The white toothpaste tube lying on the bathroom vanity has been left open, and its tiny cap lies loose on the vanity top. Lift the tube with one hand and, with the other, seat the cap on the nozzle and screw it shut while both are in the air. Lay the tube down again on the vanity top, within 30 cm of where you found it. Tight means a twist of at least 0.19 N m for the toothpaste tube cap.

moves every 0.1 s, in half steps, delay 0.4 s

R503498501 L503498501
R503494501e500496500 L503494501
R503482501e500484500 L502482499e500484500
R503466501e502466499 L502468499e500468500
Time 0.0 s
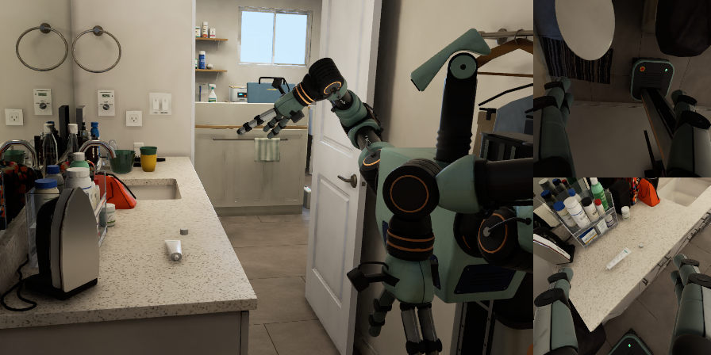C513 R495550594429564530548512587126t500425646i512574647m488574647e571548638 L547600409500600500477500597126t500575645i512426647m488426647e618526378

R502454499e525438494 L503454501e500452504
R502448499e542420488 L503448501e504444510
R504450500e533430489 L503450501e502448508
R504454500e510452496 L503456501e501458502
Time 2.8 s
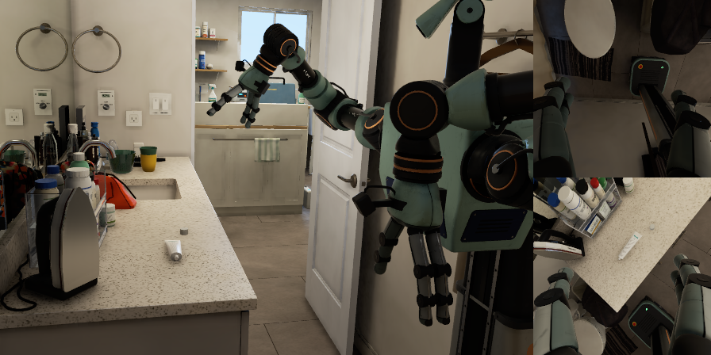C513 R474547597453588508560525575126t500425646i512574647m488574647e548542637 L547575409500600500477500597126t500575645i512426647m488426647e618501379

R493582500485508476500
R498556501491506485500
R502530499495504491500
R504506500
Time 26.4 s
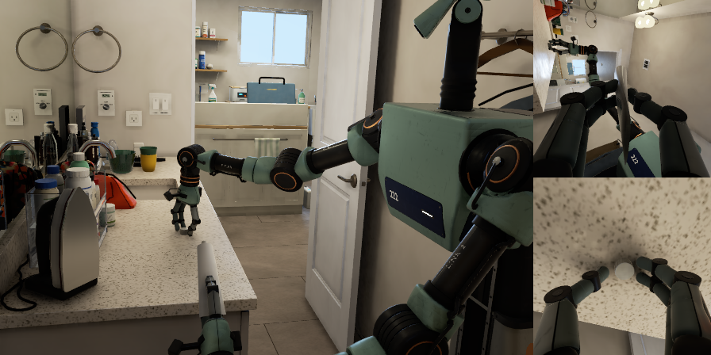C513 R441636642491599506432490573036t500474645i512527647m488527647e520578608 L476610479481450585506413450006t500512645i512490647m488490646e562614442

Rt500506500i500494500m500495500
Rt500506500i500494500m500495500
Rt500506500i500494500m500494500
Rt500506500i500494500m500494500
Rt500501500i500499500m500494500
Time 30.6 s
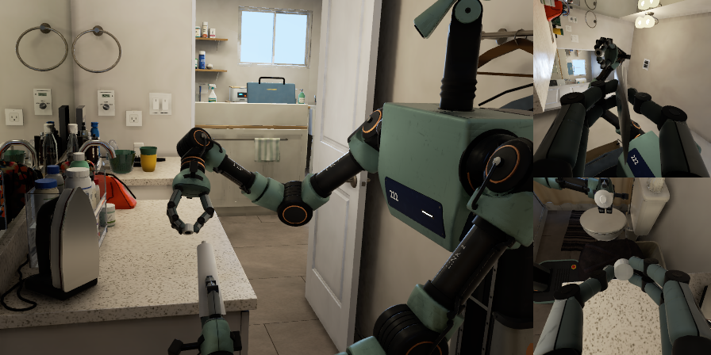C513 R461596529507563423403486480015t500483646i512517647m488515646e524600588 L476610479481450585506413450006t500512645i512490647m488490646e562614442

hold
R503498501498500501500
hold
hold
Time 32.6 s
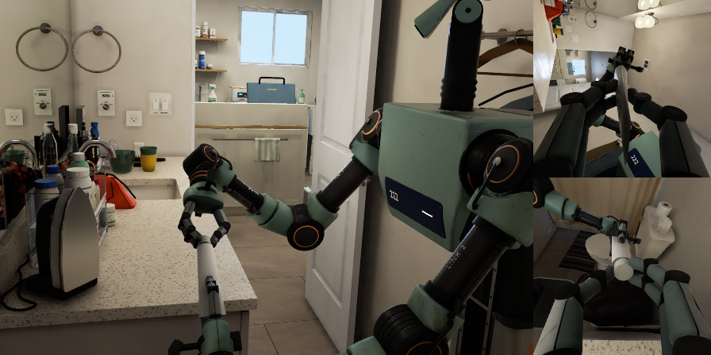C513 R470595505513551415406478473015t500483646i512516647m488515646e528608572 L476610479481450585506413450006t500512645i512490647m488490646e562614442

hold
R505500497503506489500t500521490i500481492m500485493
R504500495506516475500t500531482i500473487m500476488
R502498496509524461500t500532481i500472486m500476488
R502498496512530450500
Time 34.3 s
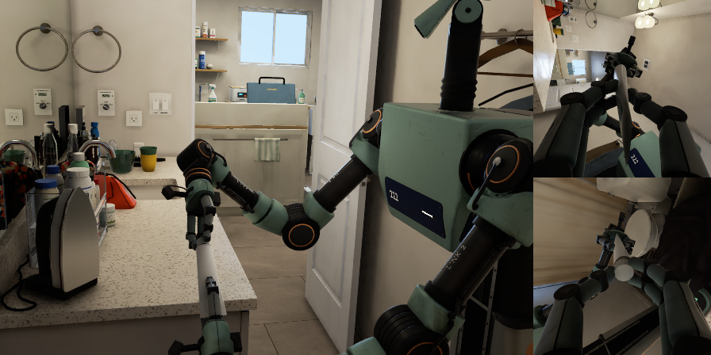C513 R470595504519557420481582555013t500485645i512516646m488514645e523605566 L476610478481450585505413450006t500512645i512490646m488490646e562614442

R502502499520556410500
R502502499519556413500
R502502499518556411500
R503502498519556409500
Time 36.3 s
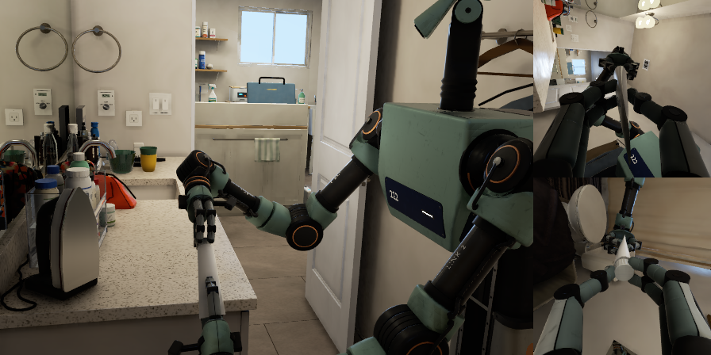C513 R470596504518546413517412456013t500485645i512516646m488514646e527608571 L476610479481450585505413450006t500512645i512488647m488491646e562614442

R503500498503508489500
R503500498502506492500
R503500498501504494500
Li500532482m500522488
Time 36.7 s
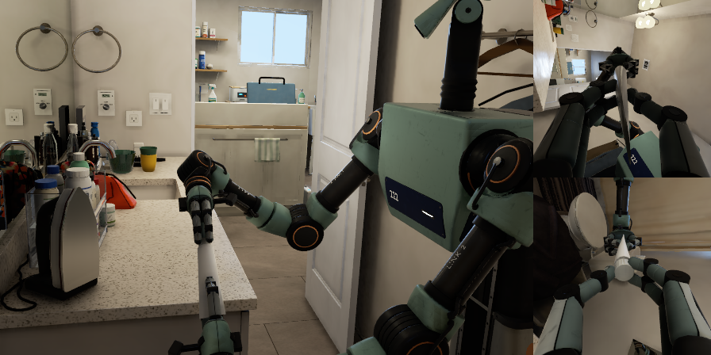C513 R470596504517546413498412453013t500485645i512516646m488514646e528608571 L476610479481450585504413450006t500512645i512488647m488492646e562614442

hold
hold
Rt500517493i500485494m500487495
Rt500499500i500499500m500499500
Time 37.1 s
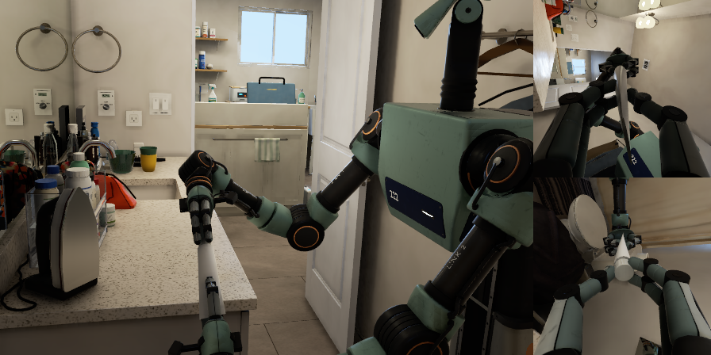C513 R470596504517547413493413452013t500485645i512515646m488514646e528608572 L476610479481450585504413450006t500512645i512488647m488492646e562614442

Rt500499500i500501500m500501500
Rt500498500i500503500m500502500
R503498498t500498499i500505500m500502499
Rt500493500i500509501m500507500 Li500529483m500525487
Rt500484500i500515500m500516500
Rt500487500i500512500m500514500
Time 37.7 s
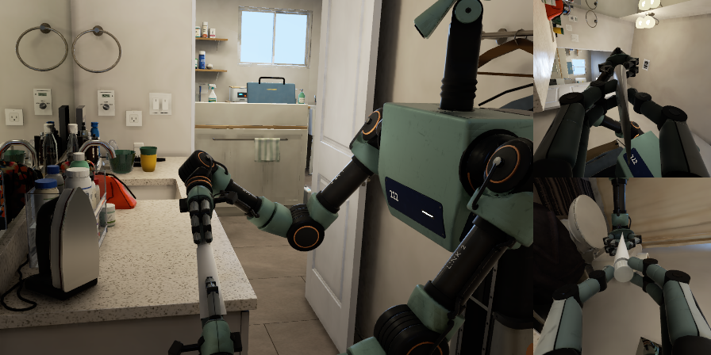C513 R470596504517547413492413452017t500482645i512516646m488517646e528608571 L476610479481450585505413450006t500512645i512489646m488490647e562614442

Rt500492500m500508500
Ri500503500
R501490513
R497478537
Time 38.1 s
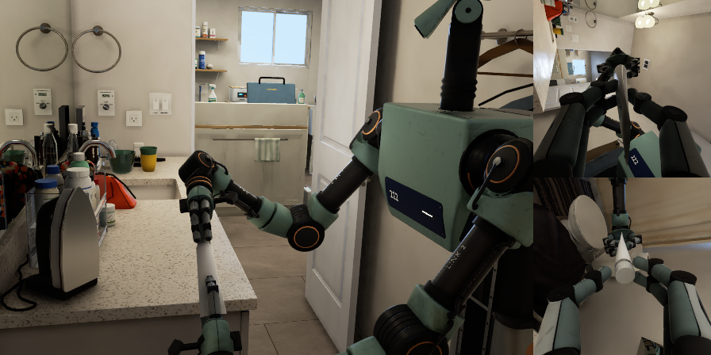C513 R470597504517547413491413452039t500471645i512527647m488527646e528608571 L476610479481450585506413450006t500512645i512489646m488490647e562614442

R491470543494496506500
R490472530485492514500
R494478509478490521500
R496486490474488523500
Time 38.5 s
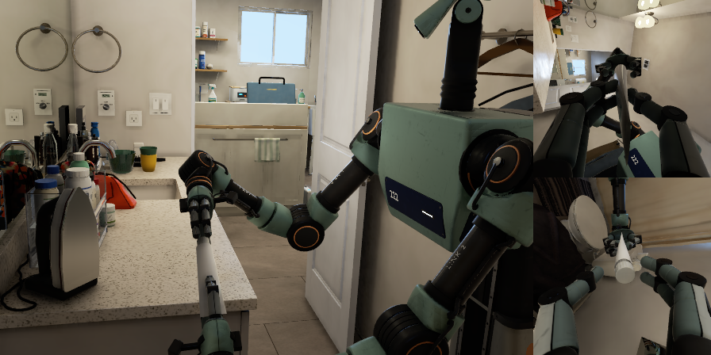C513 R470595506517547413491413451048t500467645i512532646m488532646e527607575 L476610479481450585506413450006t500512645i512489646m488490647e562614442

R499490479474488526500 L504488495502498503500
R500492477472490527500 L507474489505496509500
R500492477472492527500 L511458484511494514500
R498492478472492527500 L515442479514492519500
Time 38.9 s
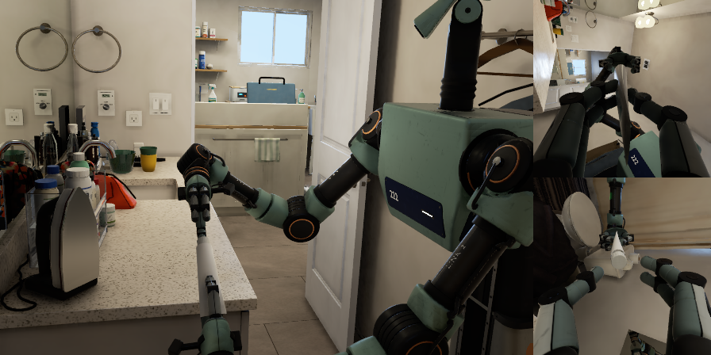C513 R468590511517538409504407462048t500467645i512532646m488532646e526605580 L476610479481450585506413450006t500512645i512489646m488490647e562614442

R501494478474494526500 L518432475516490523500
R501494478474494526500 L520428471519488523500
R501494478474496526500 L521430473518488522500
R504494479472496527500 L522432475518488522500
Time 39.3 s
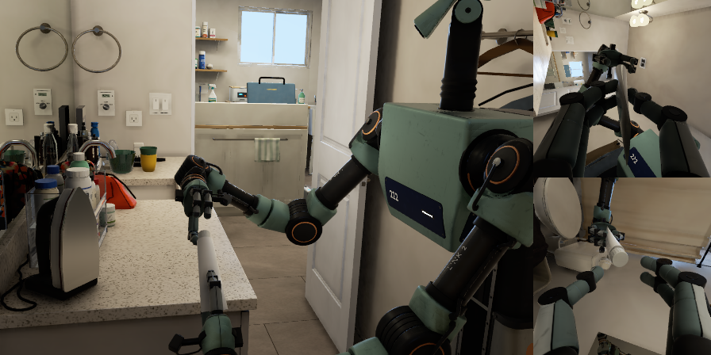C513 R467588506518522404525405483048t500467645i512532646m488532646e528607577 L477603476482444581514417446006t500512645i512489646m488490647e564615443

R505494481472498527500 L520442478516490518500
R505492481474498526500 L516456483511494514500
R506492482475498527500 L510470489508496509500
R506492482473498528500
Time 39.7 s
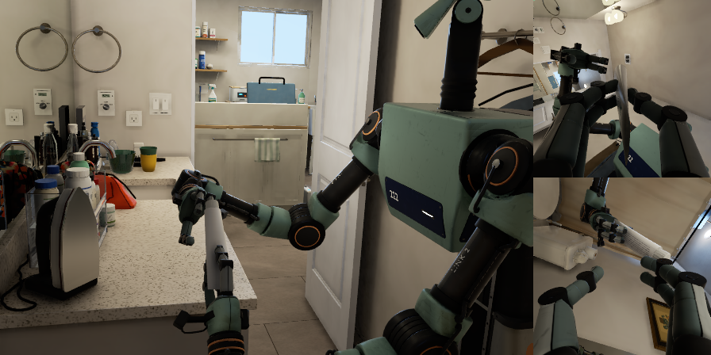C513 R466587502520505402544410504048t500467645i512532646m488532646e530609572 L481588470486432572532428439006t500512645i512489646m488490647e568617443

R507492484472500527500 L504496500
R508488486473500524500
R512488488474500526500
R512488488472500527500
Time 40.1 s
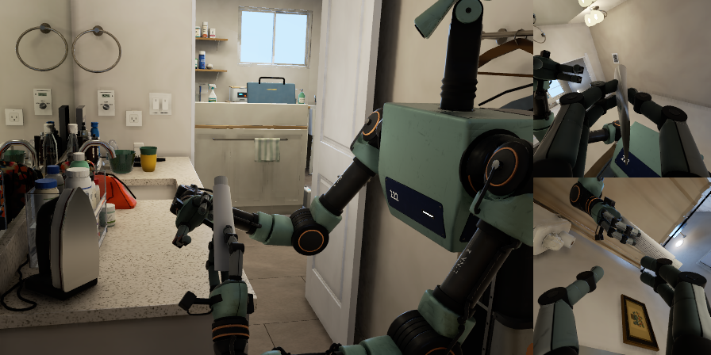C513 R467585498522489403561424522048t500467645i512532646m488532646e530611567 L484580467489426566541436435006t500512645i512489646m488490647e568617444

R512488488472500527500
R512486488471502525500
R513486490471502525500
R515486491473502524500
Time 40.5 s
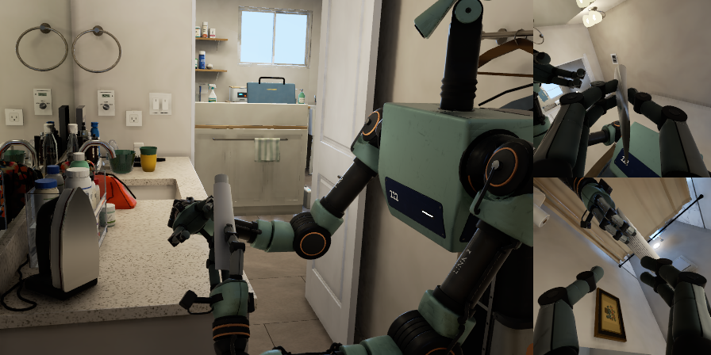C513 R469583495526473407574444537048t500467645i512532646m488532646e531611563 L484580467489426566541436435006t500512645i512489646m488490647e568617444

R514486489474504526500
R514486489471506525500
R514486489471506525500
R515486486471506522500
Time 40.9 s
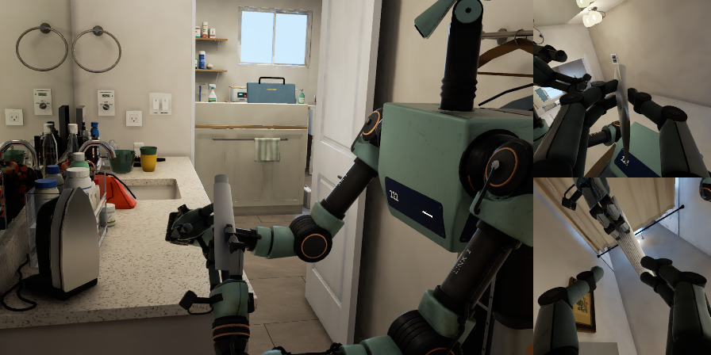C513 R471580493532459414583469546048t500467645i512532646m488532646e531611557 L484580467489426566541436435006t500512645i512489646m488490647e568617444

R517486485471508522500
R517488485473510521500
R515490486476508517500
R513490490481506514500
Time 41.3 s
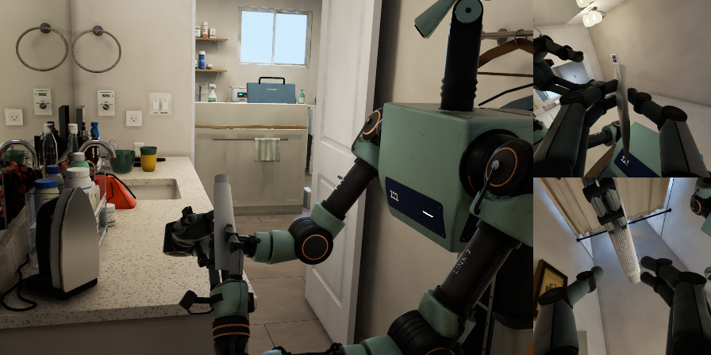C513 R474577490537448423589495546048t500467645i512532646m488532646e530610551 L484580467489426566541436435006t500512645i512489646m488490647e568617444

R507492493487504510500
hold
R503498501
R503498501500500500500
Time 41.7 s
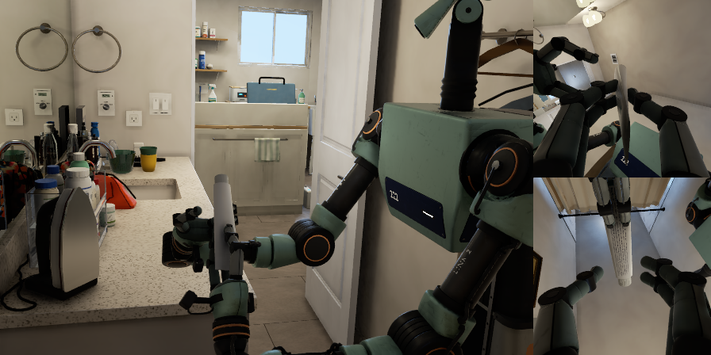C513 R476575488540440431590515540048t500467645i512532646m488532646e530609547 L484580467489426566541436435006t500512645i512489646m488490647e568617444

hold
R506492494t500502500i500498500m500499500
R509482485502498499500t500508499i500494499m500494499
R513476480t500503500i500498500m500498500
R516474476t500509498i500493499m500493499
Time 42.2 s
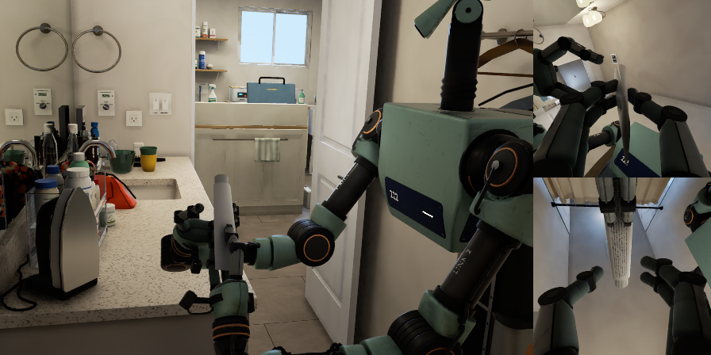C513 R477574487542437434590521537048t500467645i512532646m488532646e530609546 L484580467489426566541436435006t500512645i512489646m488490647e568617444

R515478479502500499500t500497501i500502501m500501501
R514482484
R510488489
R505494497
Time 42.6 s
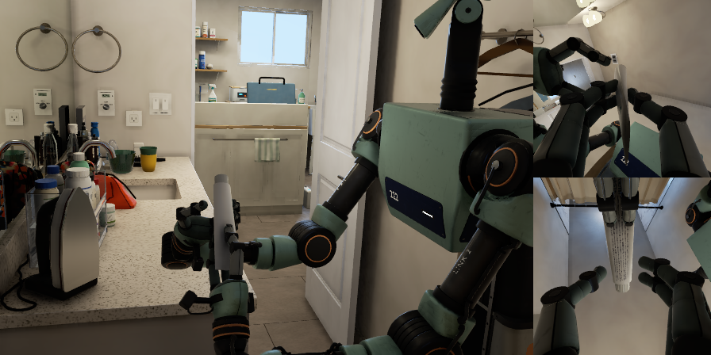C513 R479571483542438434590520538040t500472645i512528646m488529646e531609543 L484580467489426566541436435006t500512645i512489646m488490647e568617444

Rm500501500
hold
hold
hold
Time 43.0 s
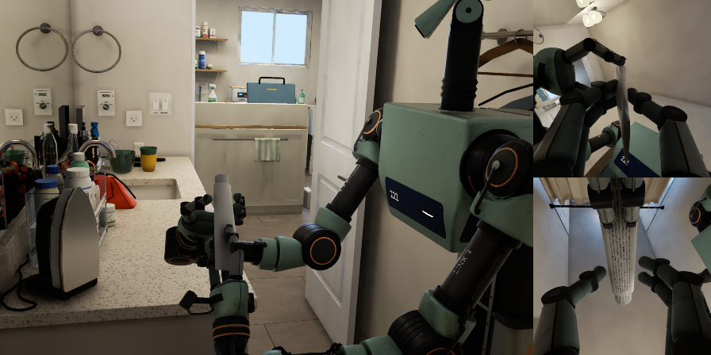C513 R481568480542438434590519538043t500469646i512530647m488529647e533610541 L484580467489426566541436435006t500512645i512489646m488490647e568617444

Li500528484m500526486
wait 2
R501498502t500505500i500494500m500495500
hold
Rt500505500m500495500
Rt500505500i500494500m500495500
Rt500505500i500494500m500495500
Rt500501500i500499500m500495500
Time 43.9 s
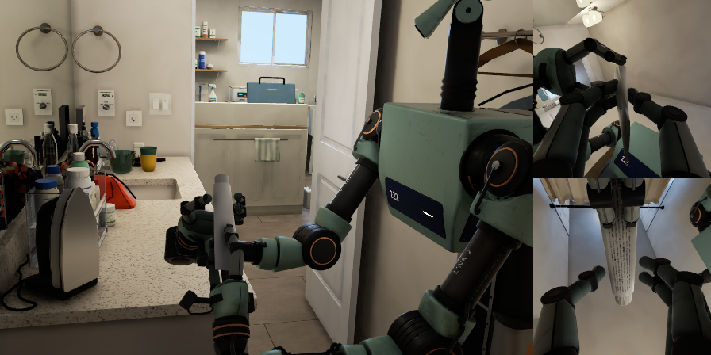C513 R480568480542438434590519538039t500471646i512528647m488528647e533609541 L484580467489426566541436435006t500512645i512489646m488490647e568617444

Rt500504498i500496498m500498499
Rt500510497i500492497m500494498
Rt500516494i500488496m500490496
Rt500517494i500487496m500489496
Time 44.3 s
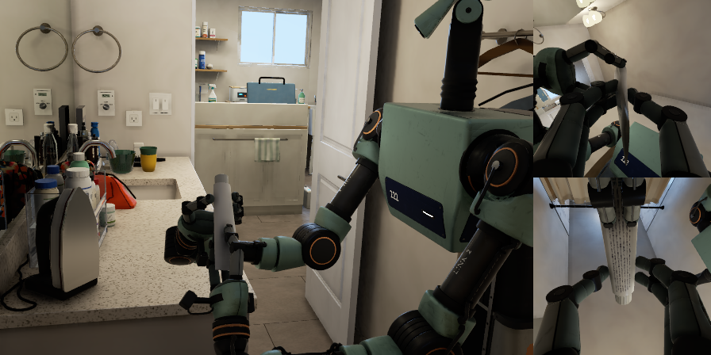C513 R480568480542438434590519538032t500475646i512524647m488524647e533609541 L484580467489426566541436435006t500512645i512489646m488490647e568617444

hold
Rt500515495m500489497
hold
hold
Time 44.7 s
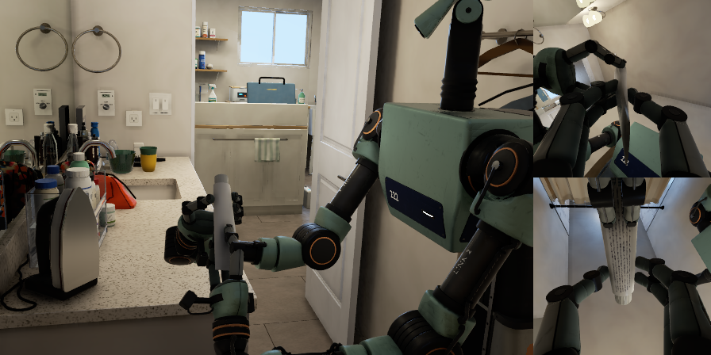C513 R480568480542438434590519538029t500476645i512523647m488522646e533609541 L484580467489426566541436435006t500512645i512489646m488490647e568617444

Lt500484493i500515494m500514494
Lt500501500i500501500m500501500
Lt500501500i500499500m500499500
Lt500502500i500497500m500497500
Lt500502499i500496499m500496499
Lt500507500i500492500m500490500
Lt500513500i500487500m500486500
Lt500510500m500489500
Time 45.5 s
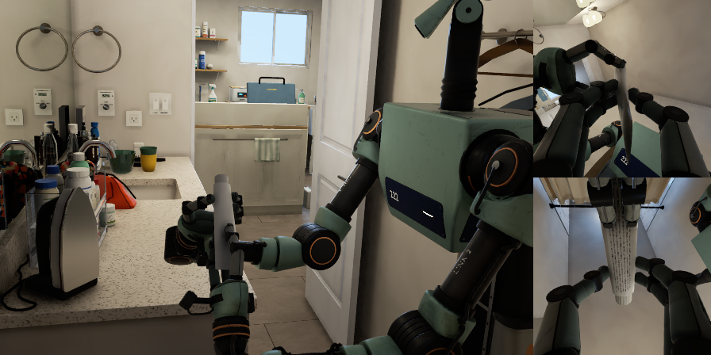C513 R480568480542438434590519538029t500476645i512523647m488522646e533609541 L484580467489426566541436435010t500515646i512487647m488488647e568617444

Li500494500
Li500498500
R502486511 L504508491
R499466529 L506528475
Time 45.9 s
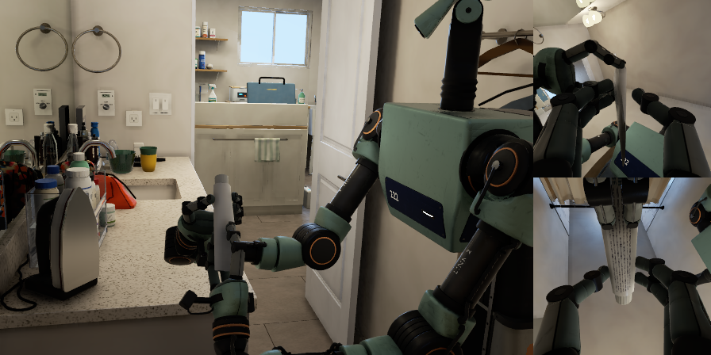C513 R480568480542438434590519538029t500476645i512523647m488522646e533609541 L484580467489426566541436435032t500526645i512476647m488476647e568617444

R494462544505500504500 L508538464
R488472557516502511500 L509540461
R483492560525504518500 L507528472
R481514556529506520500 L504512491
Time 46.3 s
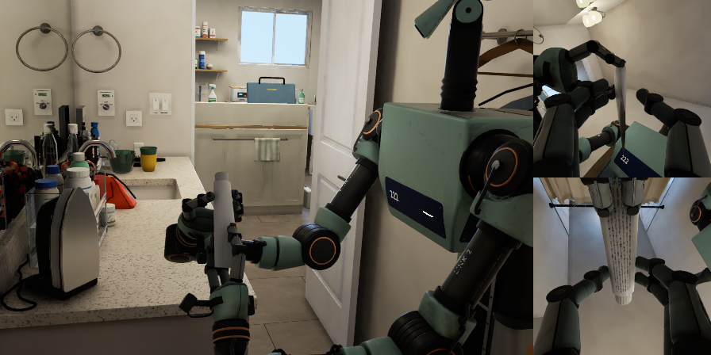C513 R480566482542438434590520538029t500476645i512523647m488522646e533610541 L484581465489425566541436435036t500527645i512474647m488474647e568617443

R479528553530508519500 L503500501
R478534551532510518500
R478534551532510518500
R477534554531510516500
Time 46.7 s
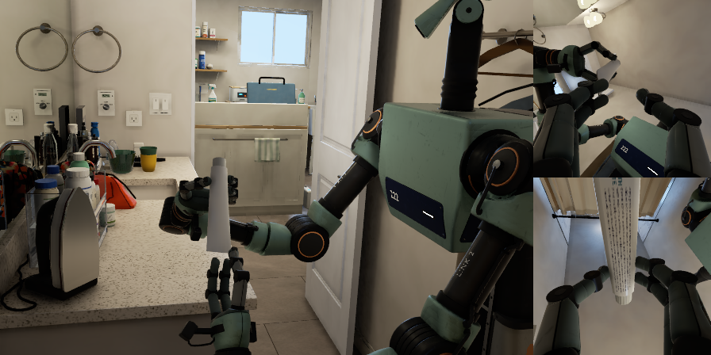C513 R476564494546455423589523540029t500476645i512523647m488522646e526607555 L485589458489426566541436435036t500527645i512474647m488474647e568616437

R476532557531510516500
R476530560533512515500
R475530562533514515500
R474528561533514515500
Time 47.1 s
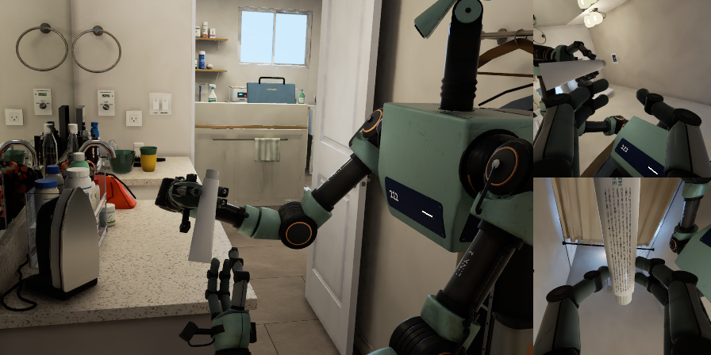C513 R470572506544481412589525539029t500476645i512523647m488522646e521604568 L485589459489426566541436435036t500527645i512474647m488474647e568616438

R476526560533514515500
R476526560533516515500
R476526560532518513500
R476524557532518513500
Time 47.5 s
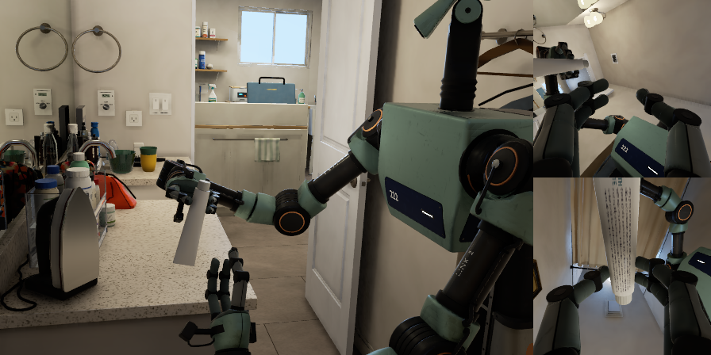C513 R464580519535508407590526536029t500476645i512523647m488522646e519599580 L485589459489426566541436435036t500527645i512474647m488474647e568616438

R477524554532516513500
R477526550532516513500
R476526548530516514500
R475528546531516516500
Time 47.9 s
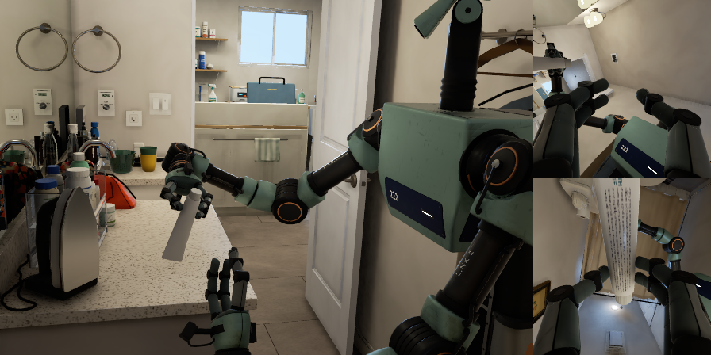C513 R457587532521533408591527531029t500476645i512523647m488522646e520595591 L485589459489426566541436435036t500527645i512474647m488474647e568616438

R473528547533516515500
R475530546533516515500
R475532546534514514500
R474536549535514511500
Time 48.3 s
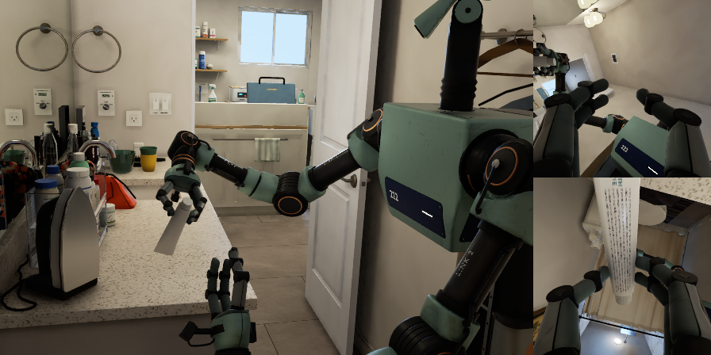C513 R451594544505556417591531527029t500476645i512523647m488522646e521592597 L485589459489426566541436435036t500527645i512474647m488474647e568616438

R473536552536512508500
R477536554536512506500
R481536556535512504500
R486538561536510501500
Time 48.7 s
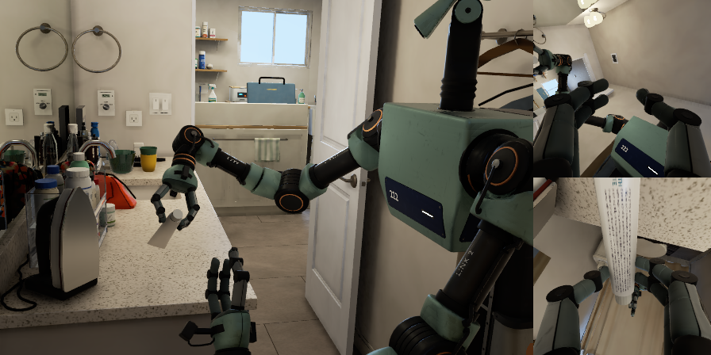C513 R444602555491575434591533525029t500476645i512523647m488522646e522591599 L485589459489426566541436435036t500527645i512474647m488474647e568616438

R491538565538510497500
R496536566538510493500
R503536566538508489500
R508536563534508486500
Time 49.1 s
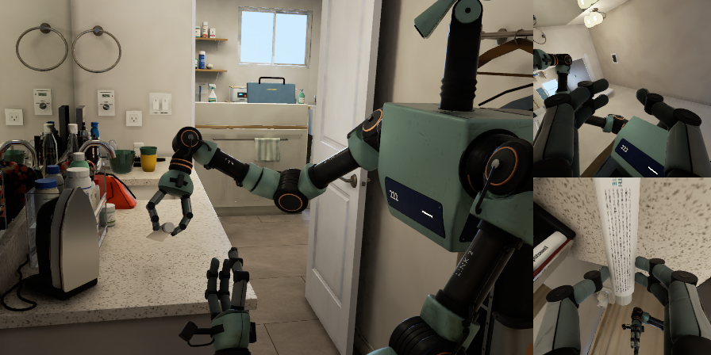C513 R439612569484589457592529526029t500476645i512523647m488522646e521591598 L485589459489426566541436435036t500527645i512474647m488474647e568616438

R513538560532508483500
R518538552527508483500
R517542539522506486500
R512548523514502492500
